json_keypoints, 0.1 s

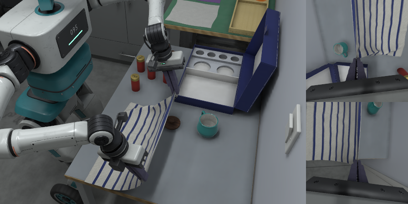R 535 -359 150, 33 16 -93, 94 -10 31, 3. L 533 20 165, 29 4 -96, -95 -8 -29, 3. Base. Camera 717 -773 945, -23 65 -72, 95 32 -1
{"right": {"points": [496.1, -377.6, 262.2, 524.3, -357.4, 146.7, 546.0, -359.8, 153.9]}, "left": {"points": [497.8, 15.8, 279.5, 521.5, 19.5, 161.3, 543.7, 21.4, 168.2]}, "base": [0.0, 0.0, 0.000]}

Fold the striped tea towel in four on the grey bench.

{"right": {"points": [508.4, -388.1, 261.4, 535.9, -369.2, 145.4, 559.4, -372.0, 153.2]}, "left": {"points": [511.2, 9.6, 277.3, 537.1, 14.3, 159.8, 556.1, 16.0, 165.7]}, "base": [0.1, 0.0, 0.000]}
